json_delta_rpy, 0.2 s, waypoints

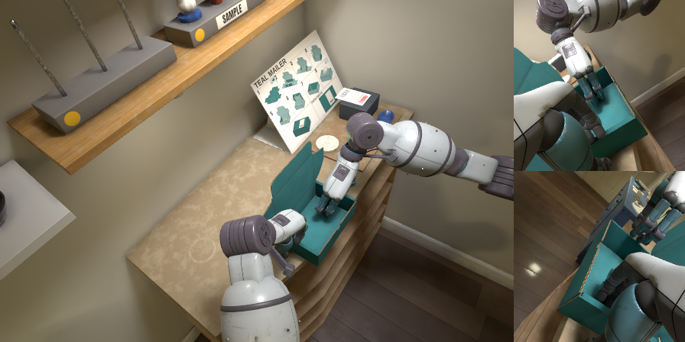R 702 -92 888, 15 -7 -99, -3 100 -7, 60, tips 22 18 153, 29 99 155, 6 98 155. L 687 134 950, 6 -2 -100, -15 99 -3, 33, tips 21 -31 153, 29 -82 153, 6 -85 154. Base. Camera 381 412 1722, 54 -39 -74, -70 -70 -14

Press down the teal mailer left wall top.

{"right": {"position": {"x": 2.1, "y": 0.4, "z": -11.5}, "rotation": {"roll": -1.8, "pitch": 0.3, "yaw": 0.2}, "grip": 0.54, "thumb": {"thumb_x": 0.1, "thumb_y": 0.2, "thumb_z": 0.2}, "index": {"index_x": 2.8, "index_y": 7.9, "index_z": -0.2}, "middle": {"middle_x": 0.1, "middle_y": -0.2, "middle_z": 0.1}}, "left": {"position": {"x": 1.5, "y": 2.9, "z": -21.9}, "rotation": {"roll": 2.1, "pitch": 0.6, "yaw": -0.2}, "grip": 0.31, "thumb": {"thumb_x": 0.2, "thumb_y": 0.1, "thumb_z": -0.2}, "index": {"index_x": 2.0, "index_y": -7.0, "index_z": 3.0}, "middle": {"middle_x": 0.0, "middle_y": -0.8, "middle_z": 0.4}}, "base": {"forward": 0.1, "left": -0.3, "turn_left": 0.0}}
